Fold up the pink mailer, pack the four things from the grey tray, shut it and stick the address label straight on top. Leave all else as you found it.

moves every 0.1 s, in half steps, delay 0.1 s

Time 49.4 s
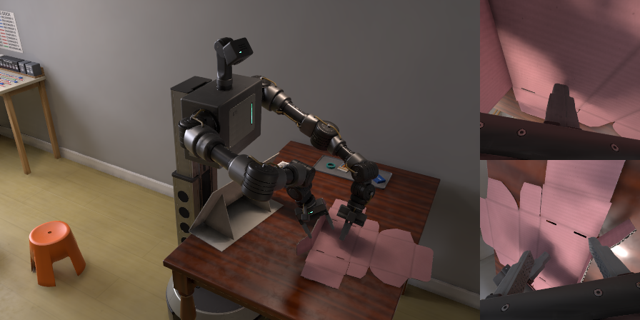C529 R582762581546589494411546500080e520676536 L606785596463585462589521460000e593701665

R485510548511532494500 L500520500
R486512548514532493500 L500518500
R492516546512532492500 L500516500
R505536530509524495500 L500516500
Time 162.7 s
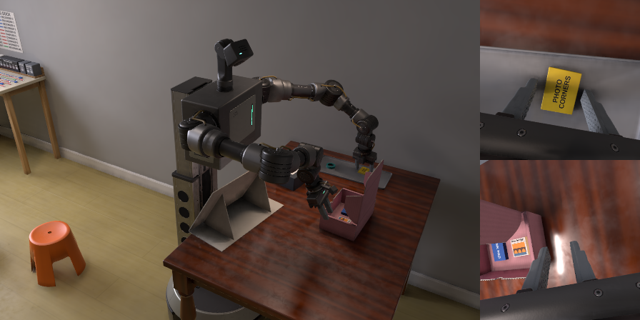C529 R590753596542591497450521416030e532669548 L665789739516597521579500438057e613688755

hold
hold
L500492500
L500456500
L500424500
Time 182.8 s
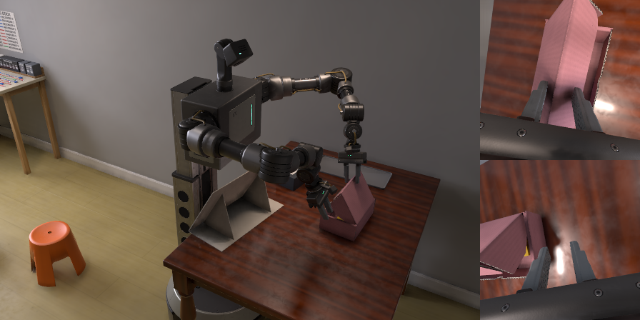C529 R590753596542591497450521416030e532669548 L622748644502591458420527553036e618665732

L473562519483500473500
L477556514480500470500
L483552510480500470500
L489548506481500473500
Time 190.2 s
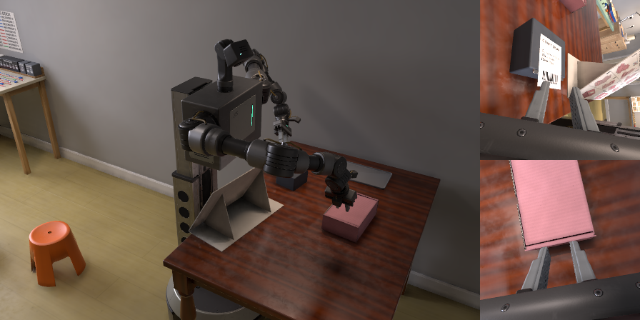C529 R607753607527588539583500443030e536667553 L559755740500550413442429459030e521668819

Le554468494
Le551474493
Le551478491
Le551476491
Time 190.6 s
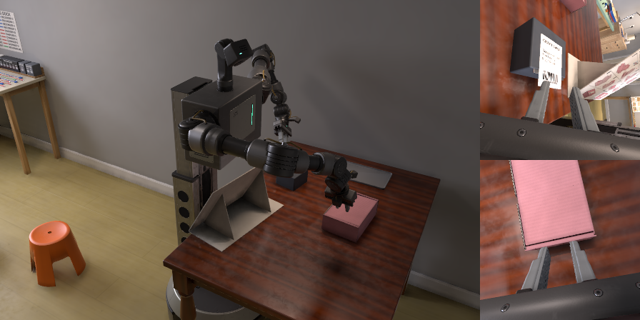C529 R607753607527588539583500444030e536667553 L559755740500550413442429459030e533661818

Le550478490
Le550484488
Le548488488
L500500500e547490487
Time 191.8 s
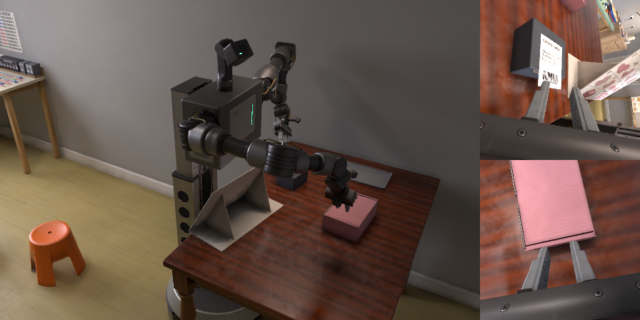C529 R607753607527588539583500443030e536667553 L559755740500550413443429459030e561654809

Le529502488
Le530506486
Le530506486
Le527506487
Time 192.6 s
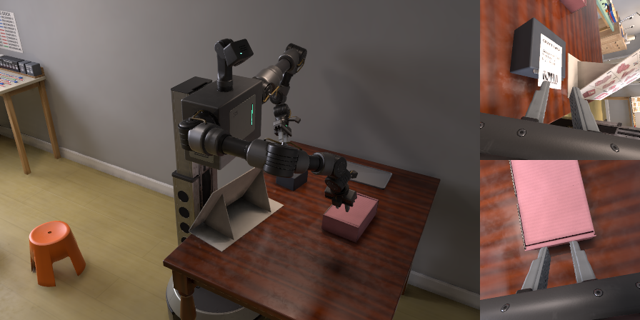C529 R607753607527588539583500444030e536667553 L559755740500550413443429459030e574656803

Le522508488
Le526510485
L500504500496500505500
L499514497487498516500
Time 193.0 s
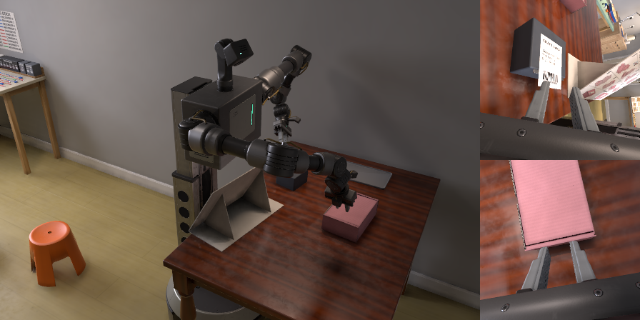C529 R607753607527588539583500444030e536667553 L559755741500550413443429459030e579658800

L497520497479494524500
L496522498479494526500
L498524499479494526500
L499524497479494526500
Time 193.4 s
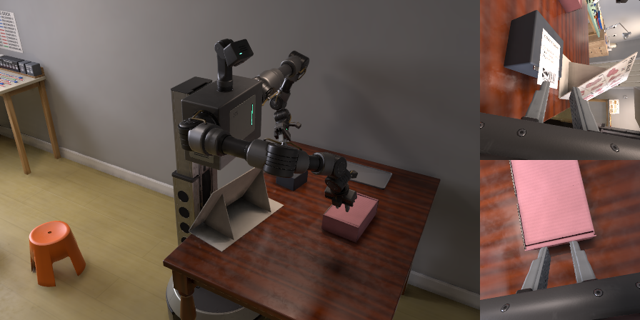C529 R607753607527588539583500444030e536667553 L558759740496538408456417467030e576667804

L497522497479494526500
L497522497479492526500
L497522497479492526500
L497522497479494526500
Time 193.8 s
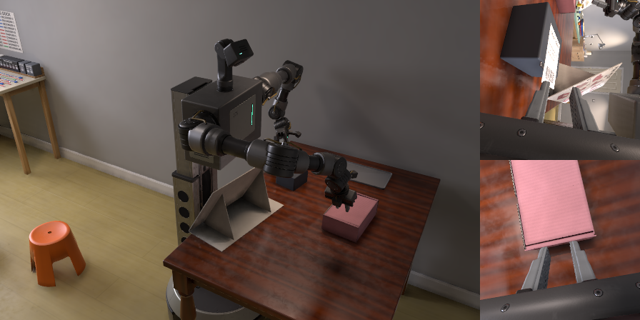C529 R607753607527588539583500444030e536667553 L558764740495522403475405480030e569681808

L497522497479494526500
L498520495479494526500e452568506
L499520487483494521500
L497522471
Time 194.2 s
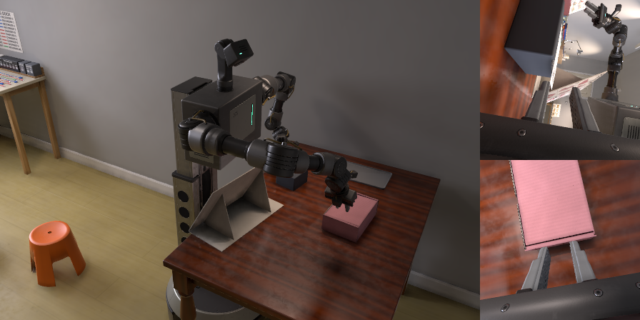C529 R607753607527588539583500444030e536667553 L558768739496505400495400496030e561696809

L500518459
L501510457500500500500
L500502468
L500500485
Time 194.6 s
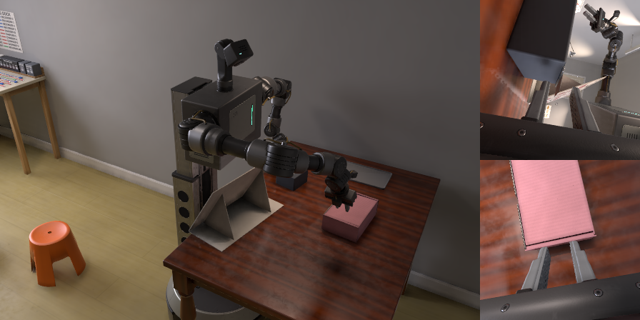C529 R607753607527588539583500444030e536667553 L557772731498500400500400500030e558703808

hold
hold
L499500502500500500470
hold
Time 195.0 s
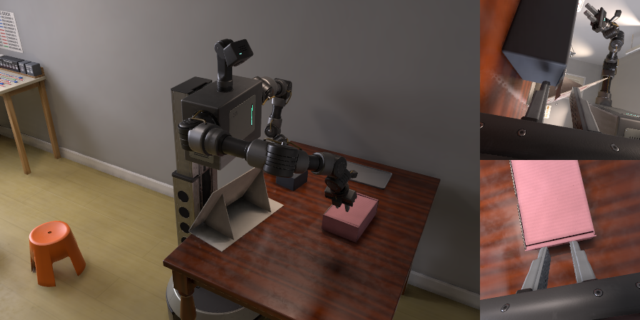C529 R607753607527588539583500444030e536667553 L557772729498500400500400500030e558703808

hold
hold
R500500500
hold
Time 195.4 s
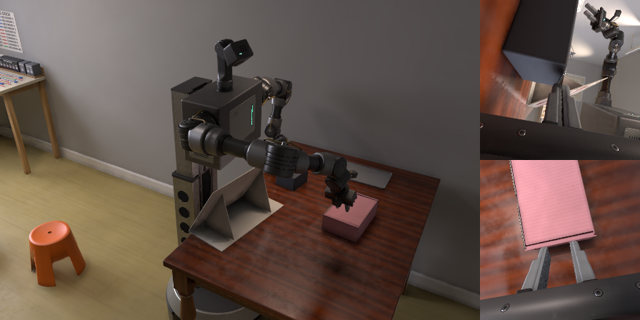C529 R607753607527588539583500444030e536667553 L557772730498500400500400500000e558703808

L500490500
L497472501
L494448504
L492428508
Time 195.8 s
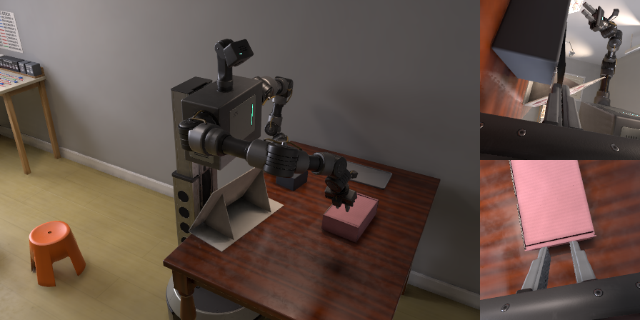C529 R607753607527588539583500444030e536668553 L557768730498500400500400500000e559700808

L493432506
L495462502
hold
L500500500
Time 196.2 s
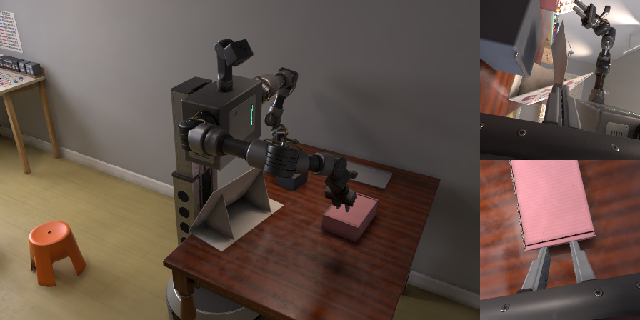C529 R607753607527588539583500444030e536668553 L556757731498501400500400499000e565689809

hold
R506510502500502500500 L511500483
R518530510500504500500 L534500449502498501500
R523536512500504500500 L552502422
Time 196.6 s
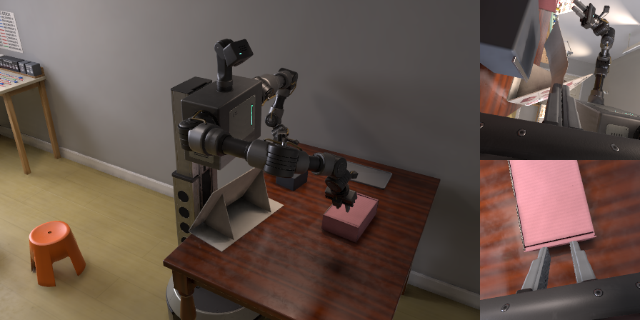C529 R607754607527588539582500443030e536668554 L557757729498500400500400500000e565689809

R515520506 L559502414501498503500
L559502414
R498498499 L555500415502498501500
L558500413502496501500
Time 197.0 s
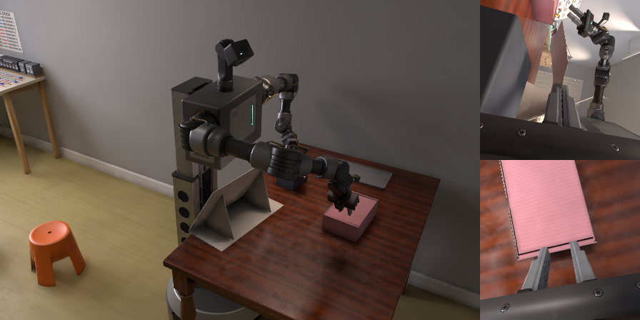C529 R610759609528588538581500442030e539672557 L570758709500501400501400499000e566694807

L559502414504496502500
L559504414
L559502414502498501500
L559502414502496501500
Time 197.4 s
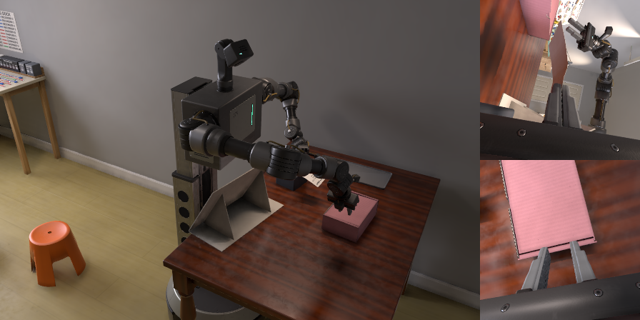C529 R610758609528588538581500442030e539672557 L582758690501502400502400498000e567705803

L558502413e525558454
L558502413504498502500
L559502414503498503500
L559502414501496503500
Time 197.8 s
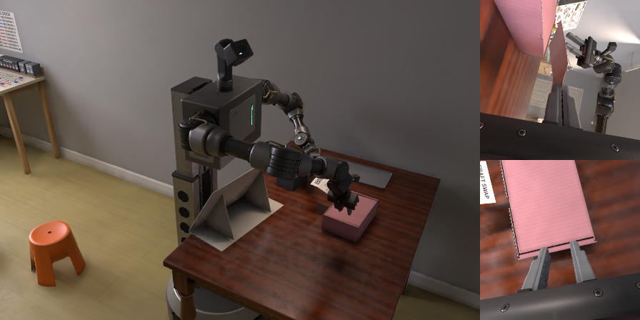C529 R610758609528588538581500442030e539672557 L595758671503503400503400498000e572719793

L559502414502496501500
L558502413
L558502413502496501500
L551510424
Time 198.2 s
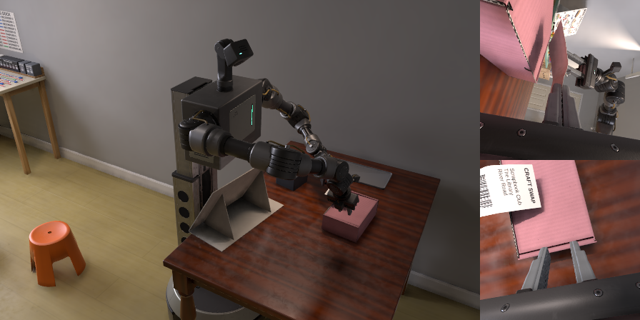C529 R610758609528588538581500442030e539672557 L608759652505503400504400497000e579730778

L537526448502498501500
L521536470507498505500
L509530489512498514500
L502520496515500521500
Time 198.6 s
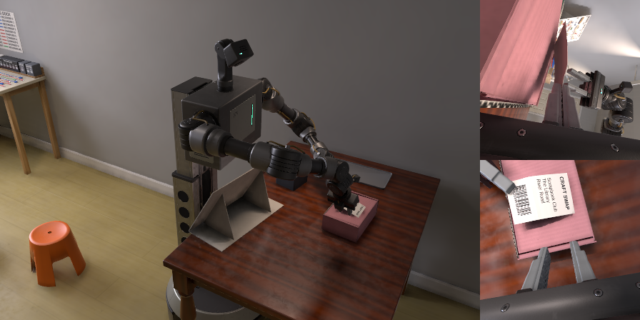C529 R610758609528588538581500442030e539672557 L615764641506506400507400494000e583736765

L502514501519500527500
L500510500523500529500
L501508498523500529500
L503508499518500525514
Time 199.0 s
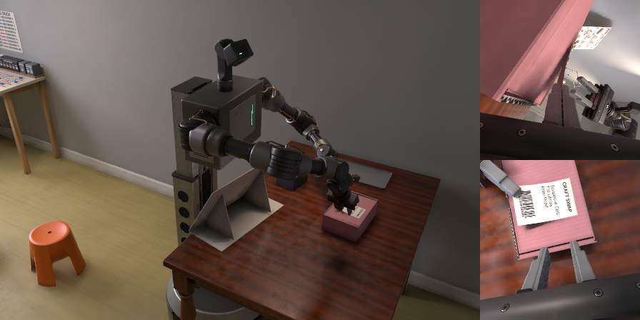C529 R610758609528588538581500442030e539672557 L615767641504520402524405482000e586734765

L502502501508500512513
hold
hold
hold
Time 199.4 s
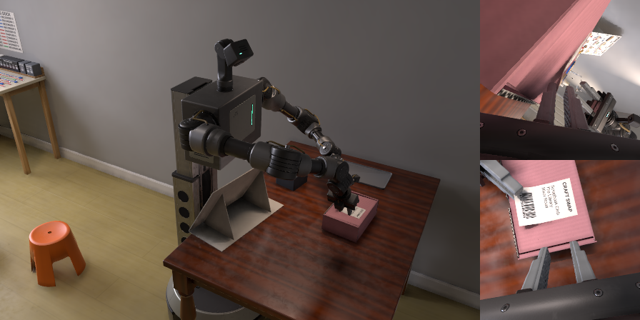C529 R610758609528588538581500442030e539672557 L615768641502527404534409475013e588732764

hold
hold
hold
hold
R523508533
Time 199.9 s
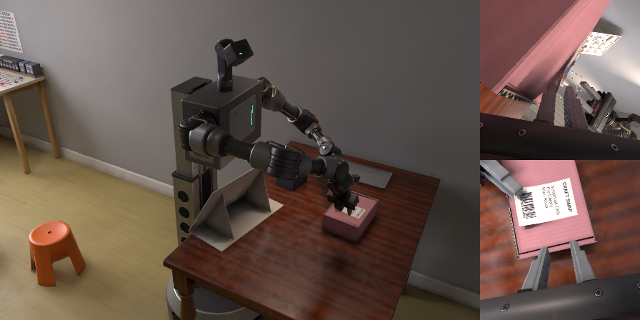C529 R610758609528588538581500442030e539672557 L615768641502527404534409475013e588732764

R549516566 L500500500502500501500
R559520583
R554522579
R538534555
